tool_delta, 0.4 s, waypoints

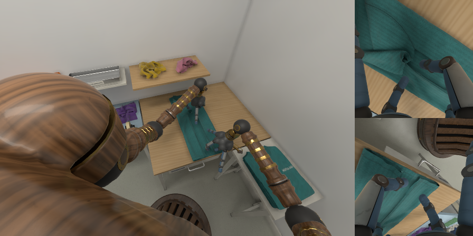R 238 839 377, -35 94 -3, -93 -35 -11, 44, tips 0 -32 179, 144 0 159, 0 32 179, -146 0 158. L 136 803 726, -3 98 17, 100 3 4, 44, tips 0 32 179, 146 0 158, 0 -32 179, -146 0 158. Base. Head 35 52. Camera 1698, 0 79 61, 100 0 0

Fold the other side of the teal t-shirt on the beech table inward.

R500500500500500500501t500500500i503500497m500500500r500500500 L497487502499498543501t500499500i500500500m500501500r500500500 B500500500
